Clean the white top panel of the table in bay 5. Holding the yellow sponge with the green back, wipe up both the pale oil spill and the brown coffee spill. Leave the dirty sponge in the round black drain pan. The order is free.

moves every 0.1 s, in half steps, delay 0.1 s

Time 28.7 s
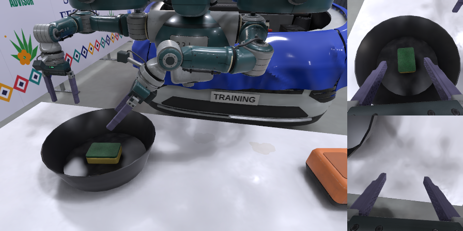C533 R400595422499600496401500516080e411534479 L457582374434575500501500600079e551542386

hold
hold
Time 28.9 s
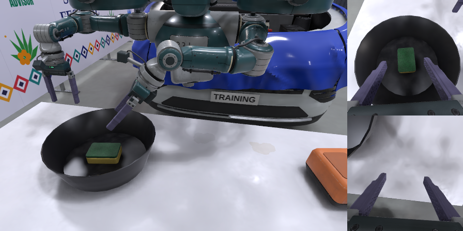C533 R400595422499600496401500516080e411534479 L457582374434575500501500600079e551542386

hold
hold
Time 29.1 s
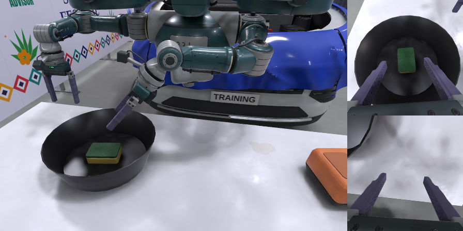C533 R400595422499600496401500516080e411534479 L457582374434575500501500600079e551542386

hold
hold
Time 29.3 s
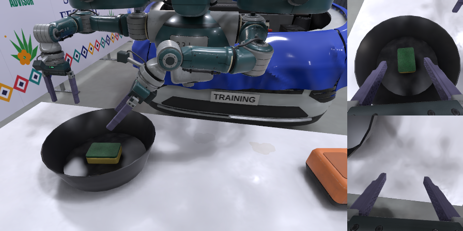C533 R400595422499600496401500516080e411534479 L457582374434575500501500600079e551542386

hold
hold
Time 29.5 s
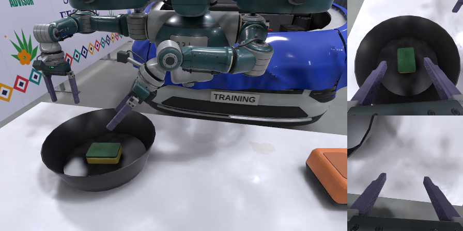C533 R400595422499600496401500516080e411534479 L457582374434575500501500600079e551542386

hold
hold
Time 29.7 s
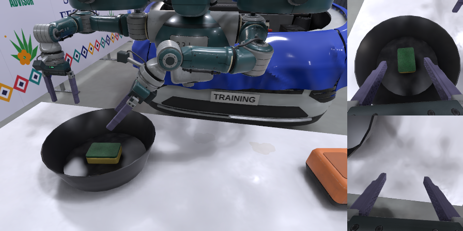C533 R400595422499600496401500516080e411534479 L457582374434575500501500600079e551542386

done
